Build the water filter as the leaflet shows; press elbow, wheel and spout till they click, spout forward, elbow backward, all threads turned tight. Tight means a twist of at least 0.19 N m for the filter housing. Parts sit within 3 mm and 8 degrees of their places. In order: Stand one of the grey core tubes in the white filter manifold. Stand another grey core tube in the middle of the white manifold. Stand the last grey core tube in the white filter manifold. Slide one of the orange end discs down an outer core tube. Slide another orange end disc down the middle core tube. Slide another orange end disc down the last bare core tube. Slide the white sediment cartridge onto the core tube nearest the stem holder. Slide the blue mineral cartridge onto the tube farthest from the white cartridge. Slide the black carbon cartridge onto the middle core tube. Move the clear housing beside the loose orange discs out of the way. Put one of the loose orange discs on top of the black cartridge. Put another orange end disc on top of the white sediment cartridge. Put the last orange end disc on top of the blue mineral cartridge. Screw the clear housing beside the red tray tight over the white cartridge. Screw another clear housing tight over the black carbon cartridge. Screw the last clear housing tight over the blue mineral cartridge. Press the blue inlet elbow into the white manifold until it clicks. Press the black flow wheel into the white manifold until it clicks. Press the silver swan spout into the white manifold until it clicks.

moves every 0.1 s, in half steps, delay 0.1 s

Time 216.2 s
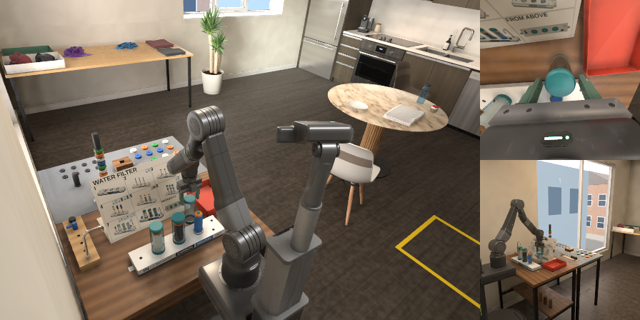C534 R461756529500600500579500561073e483622479

hold
hold
hold
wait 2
R501482497
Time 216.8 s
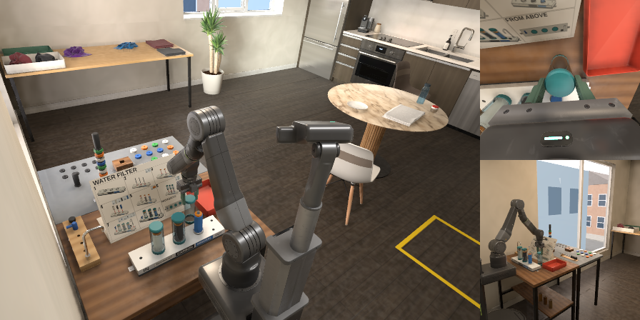C534 R461756529500600500579500561057e483622479

R501462497
R503428496501498502500
R505402493501494502500
R510382484500490500500
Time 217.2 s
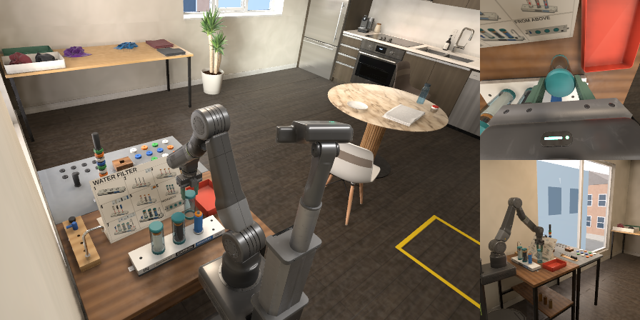C534 R461745529500600500578500562057e487619474

R512378476499482498500
R519384461499472498500
R527396451500464500500
R534410438500454500500
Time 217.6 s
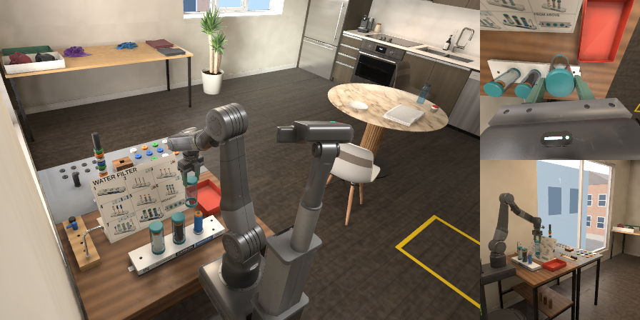C534 R464720522500600500567500574057e500610458

R534424431499448498500
R534442431499448498500
R533462436499452498500
R525494452497464499500
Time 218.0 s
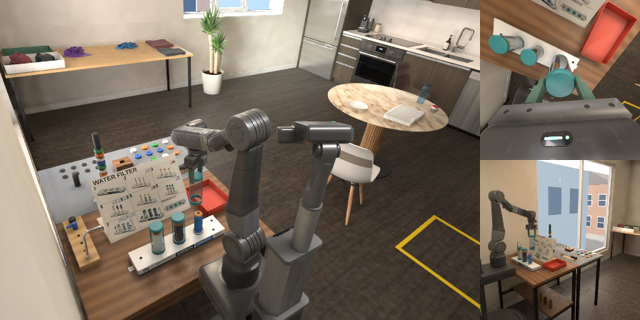C534 R471705508500600500536499593057e515605441

R516522469498476501500
R507530487500488500500
R503524496
R500514500
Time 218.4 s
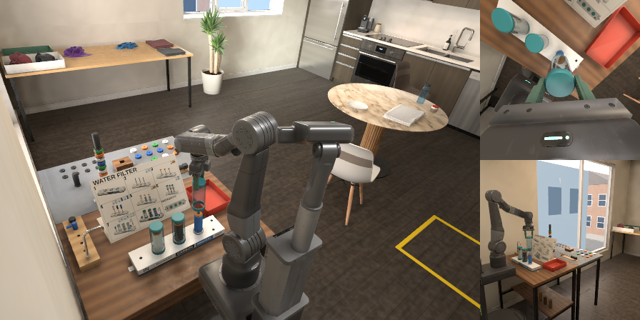C534 R474708502500600500521500598057e520605436

R500506500
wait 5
R500500500
hold
R500500500
hold
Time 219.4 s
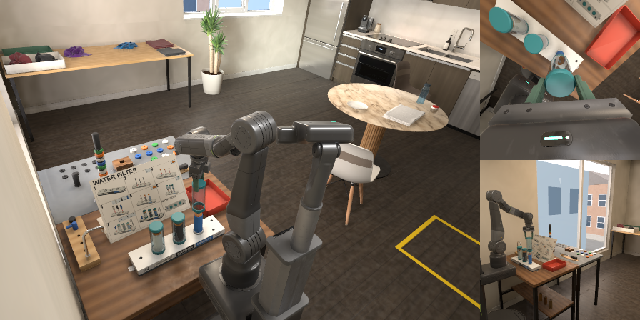C534 R474710503501600500521500598057e519605437

hold
R500504500500496500500
R499510498500486500500
R499520498500466500500
R500526500500444500500
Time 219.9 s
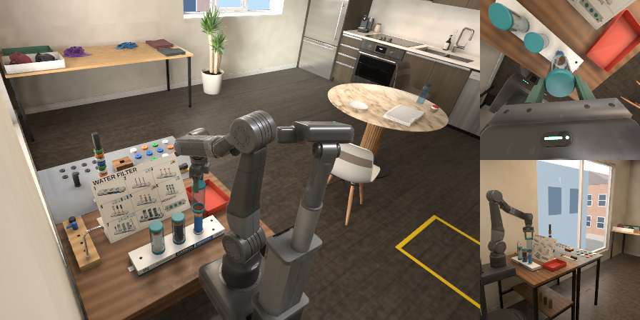C534 R474712502501600500513500599057e519605438

R500534500500424500500
R500540500500412500500
R500542500500408500500
R500540500500408500500
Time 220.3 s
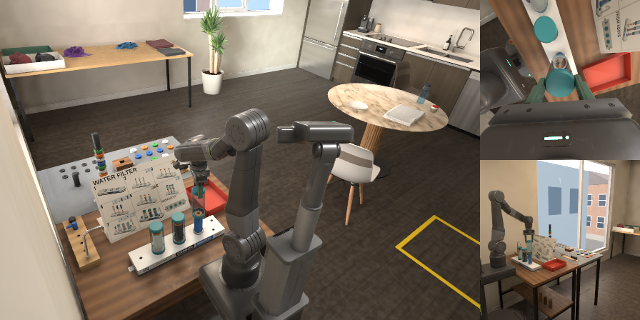C534 R474720503501600500457500590057e515605441

R502542499500408500500
R502542499500406500500
R500542500500406500500
R500540500501408502500
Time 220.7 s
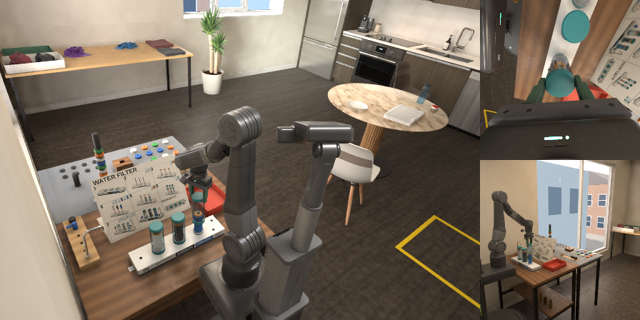C534 R474729503501600500409501541057e510606446

R499540498501408502500
R501538497500412500500
R502534499500424500500
R502528499500438500500
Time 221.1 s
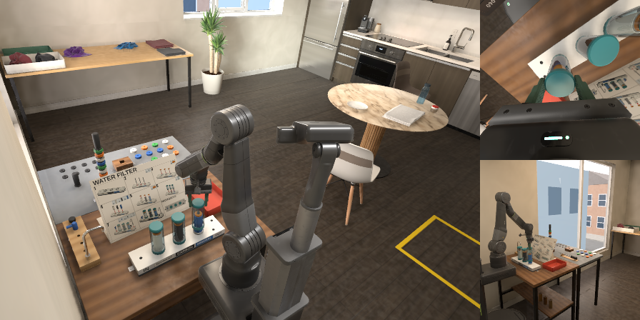C534 R474738503500600500403500476057e504607451

R502518499500458500500
R500508500500476500500
R500502500500488500500
hold
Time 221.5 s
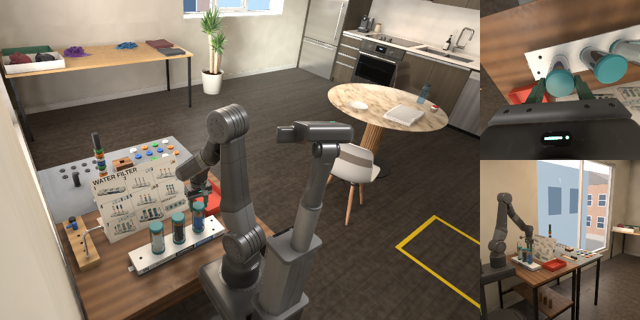C534 R474742503500600500413500450057e501609454

hold
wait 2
R502502499
R501506497
R501508497
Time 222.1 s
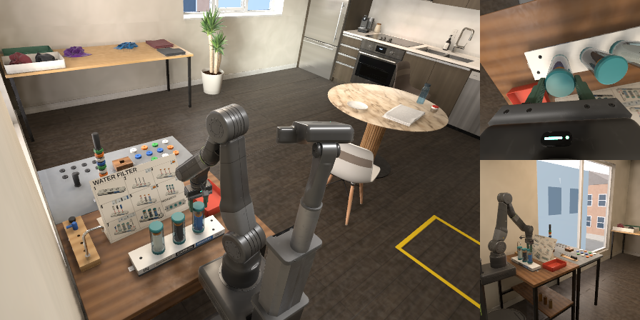C534 R474742503500600500414500450057e501609455

R502508499
R502506499
R500498500
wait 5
R499498498500524500500
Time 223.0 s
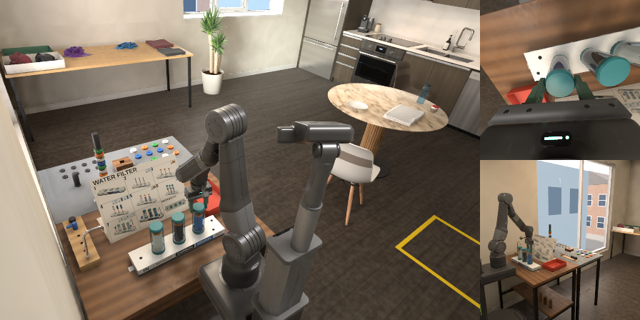C534 R474743502500600500414500450057e500609456

R501498497500552500500
R501500497500582500500
R501500497500606500500
R501500497501616502500
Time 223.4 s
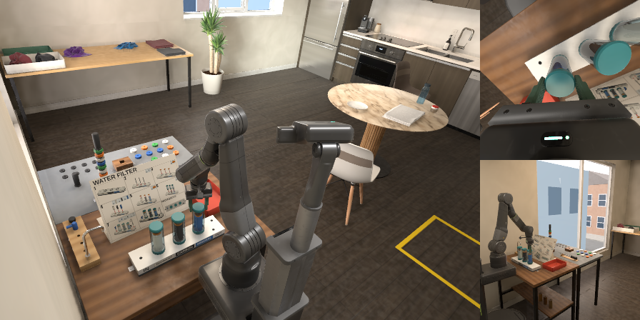C534 R474743502500600500401500483057e500609456

R501500497501618502500
R499500498501618502500
R499500498501618502500
R499500498501618502500
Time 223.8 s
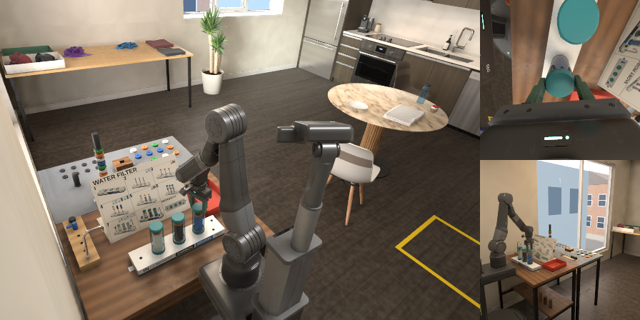C534 R474743502500600500424500564057e499609456

R500500500501618502500
R500500500501618502500
R499500498501618502500
R499500498501618502500
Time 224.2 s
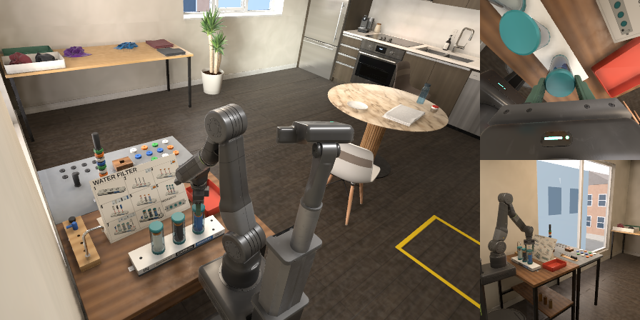C534 R474744502500600500501500600057e499609456

R499500498501618502500
R499500498500618500500
R502500499500618500500
R502500499500618500500
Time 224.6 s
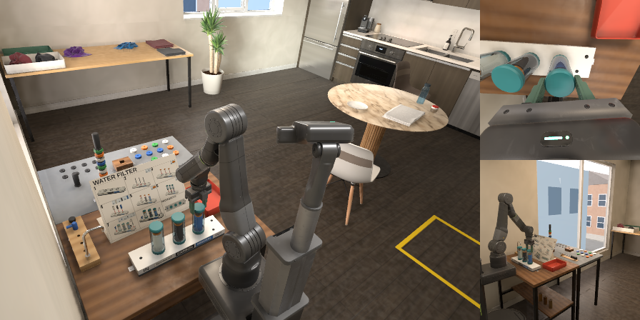C534 R474744502500600500578500563057e499609456

R499500498500618500500
R499500498500618500500
R501500497500618500500
R501500497500618500500
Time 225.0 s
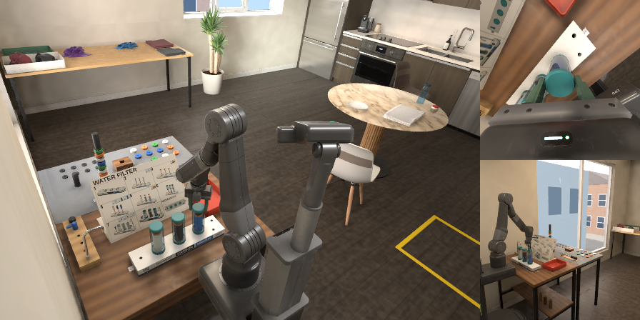C534 R474744502500600500598500480057e499609456

R502500499500620500500
R502500499500620500500
R499498498500618500500
R499498498500618500500
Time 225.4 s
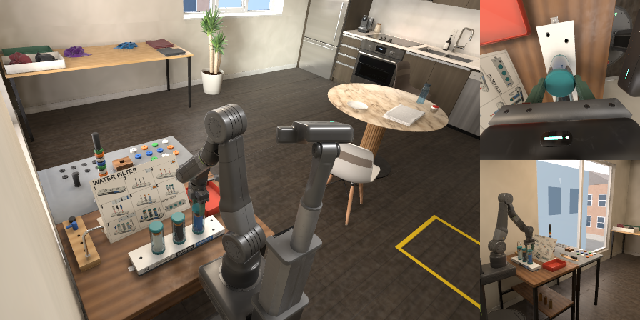C534 R474744502500600500546500411057e499609456

R501500497500614500512
R501500497500594500500
R502500499500564500500
R501500497500512500500
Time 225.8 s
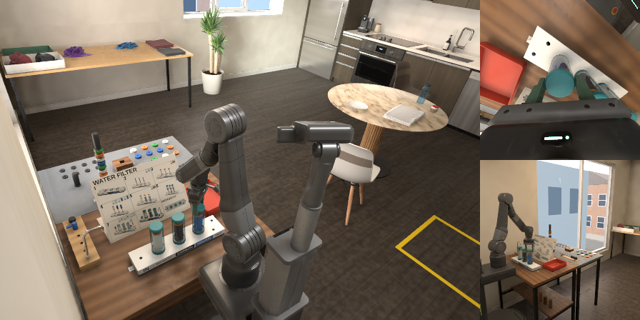C534 R474744502500600500468500405057e499609456

R500498500500462500500
R500498500500420500500
R500500500500394500500
R502500499500384500500
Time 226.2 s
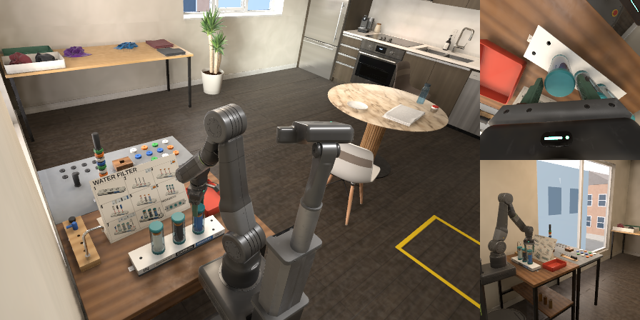C534 R474744502500600500487500401069e499609456

R502500499500384500500
R502498499500384500500
R500498500500384500500
R500500500500384500500
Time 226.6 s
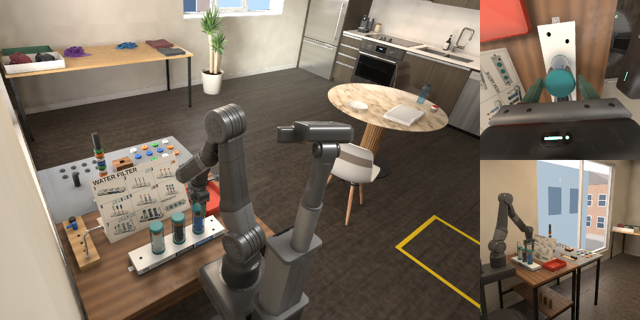C534 R474744502500600500567500426069e499609456

R502500499500384500500
R501500497500382500500
R501498497500382500500
R500500500500384500500
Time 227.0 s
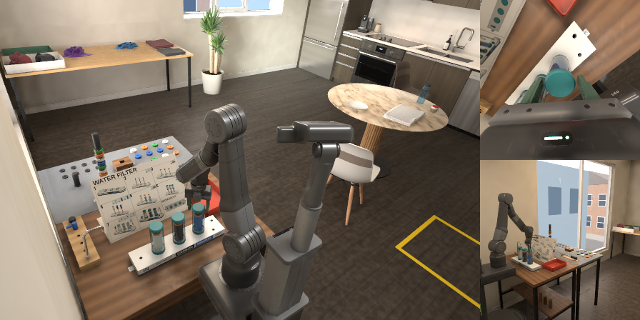C534 R474744502500600500600500504069e499609456

R500500500500384500500
R500500500500382500500
R502498499500382500500
R502498499502384499500
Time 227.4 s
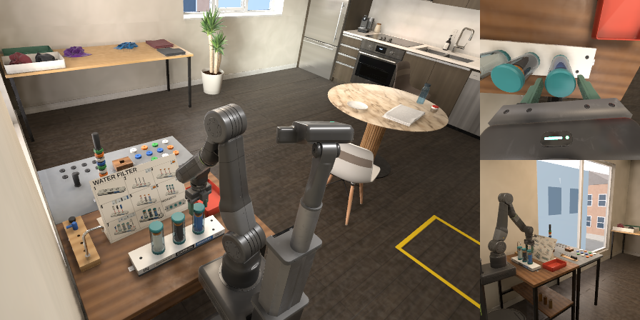C534 R474744502500600500561500579069e499609456

R500500500502384499500
R500500500500384500500
R502500499500384500500
R502498499500384500500
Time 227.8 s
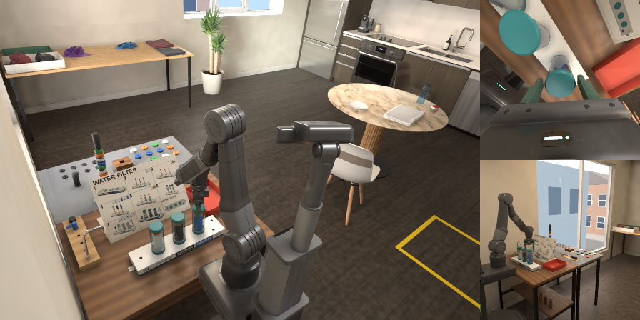C534 R474744502500600500479500598069e499609456

R502498499500386500478
R500500500500406500500
R500500500500438500500
R500500500501488502500
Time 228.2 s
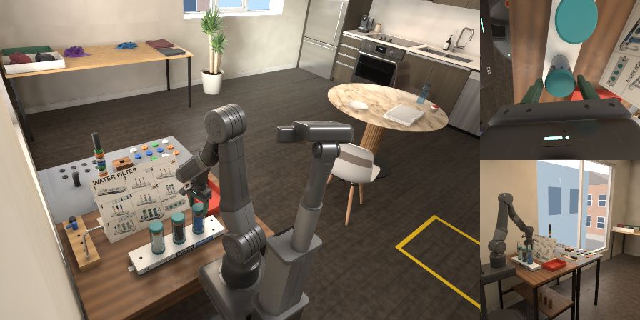C534 R474744502500600500415500553069e499609456

R502500499501538502500
R500500500500580500500
R500500500500606500500
R501500497500614500500
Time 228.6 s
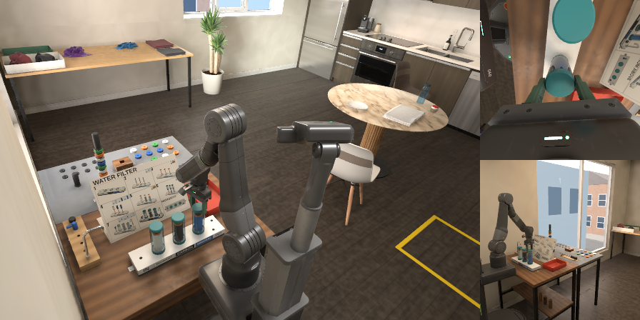C534 R474744502500600500427500568057e499609456

R502500499500616500500
R502500499500618500500
R501500497500618500500
R501500497500616500500
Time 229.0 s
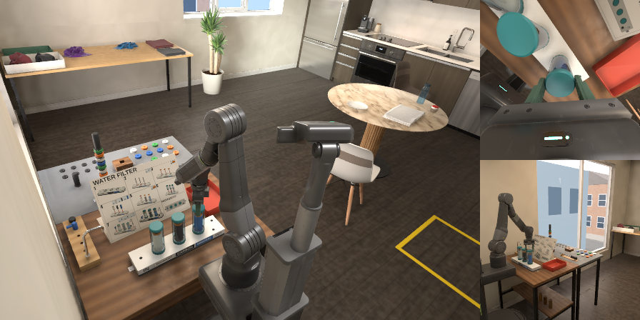C534 R474744502500600500505500600057e499609456

R502500499500616500500
R502500499500618500500
R501500497500618500500
R501500497500616500500
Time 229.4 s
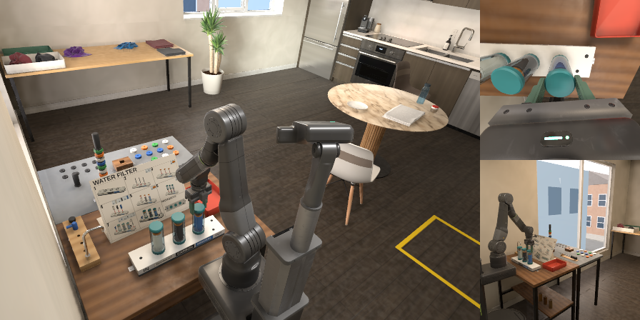C534 R474744502500600500580500560057e499609456

R501500497500616500500
R501500497500618500500
R501500497500618500500
R501500497500616500500
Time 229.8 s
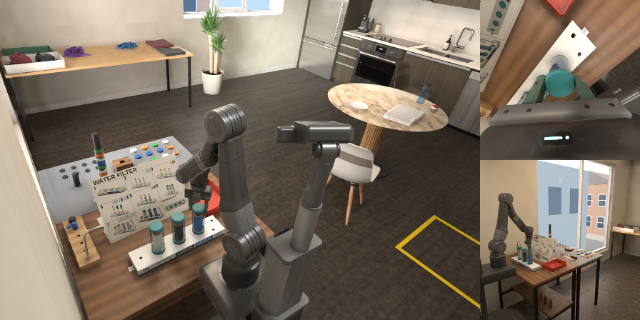C534 R474744502500600500597500478057e499609456

R499500498500616500500
R499500498501618502500
R499500498501618502500
R499500498501616502500
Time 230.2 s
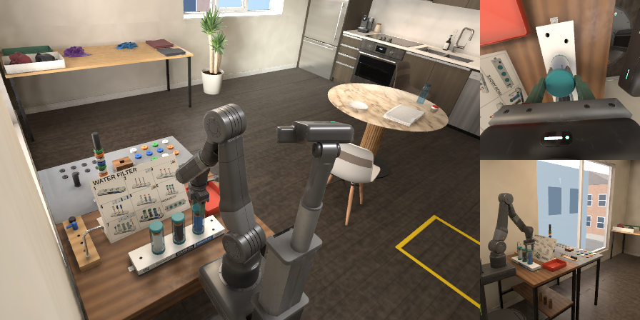C534 R474744502500600500545500411057e499609456

R499500498501612502512
R499500498501592502500
R500500500501568502500
R500500500501538502500
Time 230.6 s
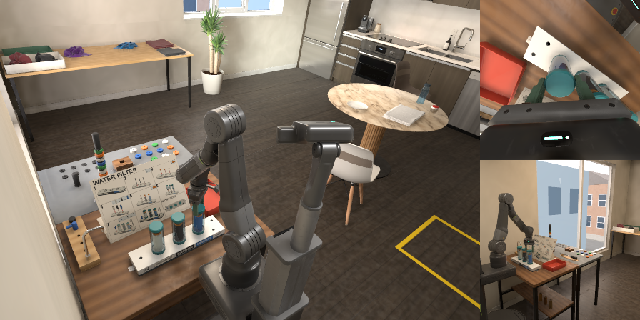C534 R474745502500600500468500405057e499610457

hold
hold
hold
hold
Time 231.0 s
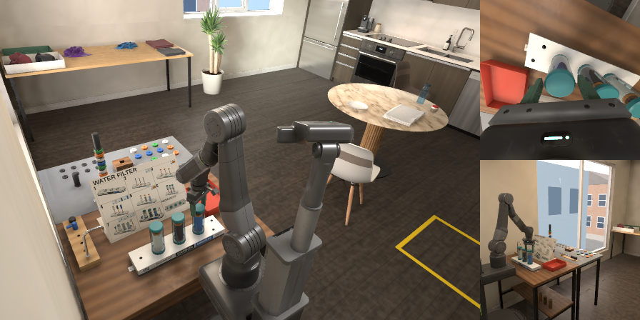C534 R474745502500600500453500412069e499610457

R501498497500476500500
R501498497500448500500
R502500499500418500500
R500500500500394500500
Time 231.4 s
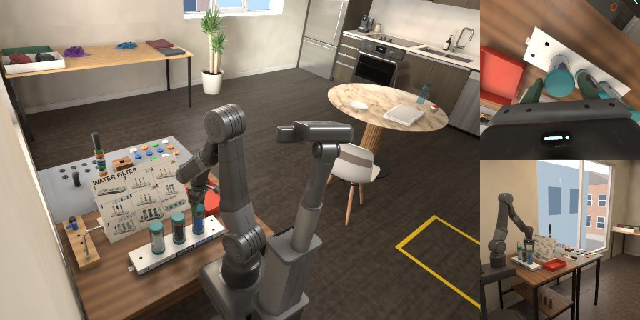C534 R474744502500600500477500403069e499609456

R500500500500384500500
R500498500500384500500
R502498499500384500500
R502500499500384500500
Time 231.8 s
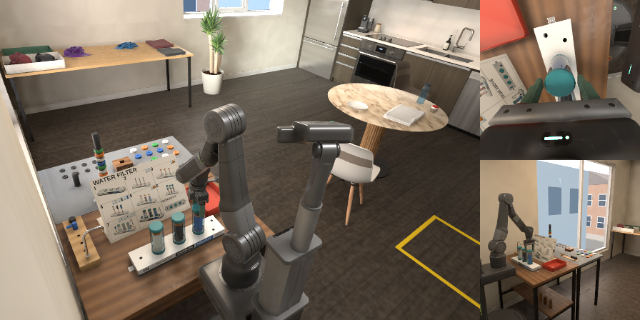C534 R474744502500600500559500419069e499609457

R502500499500384500500
R500500500500382500500
R500498500500382500500
R502500499500384500500
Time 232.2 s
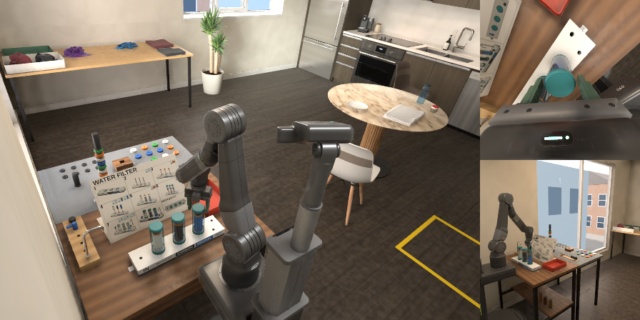C534 R474745502500600500600500493069e499609457

R502500499500384500500
R502500499502384499500
R500498500503384501500
R499498498500382500500
